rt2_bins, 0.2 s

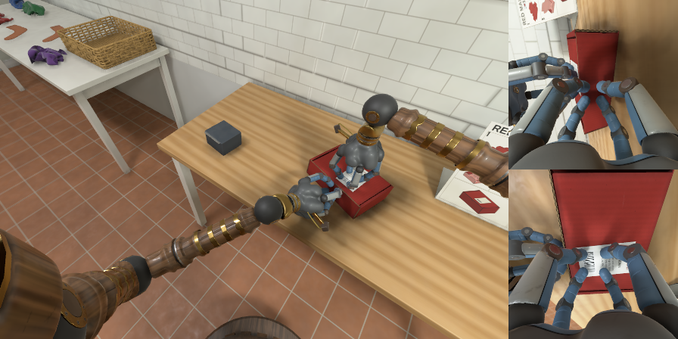R 676 -232 93, 4 -4 -100, -8 -100 4, 41, tips 0 -28 178, 32 0 179, -1 32 179, -29 1 178. L 628 -172 58, 61 -72 -34, -69 -27 -67, 26, tips 0 23 179, 22 0 178, 0 -23 179, -22 0 178. Base. Camera 112 12 727, 64 11 -76, 17 -99 0

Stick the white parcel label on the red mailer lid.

0 126 130 128 128 128 128 194 128 126 129 128 128 128 129 128 128 128 128 128 128 128 128 128 128 128 224 128 128 128 128 128 128 128 128 128 128 128 128 128 128 128
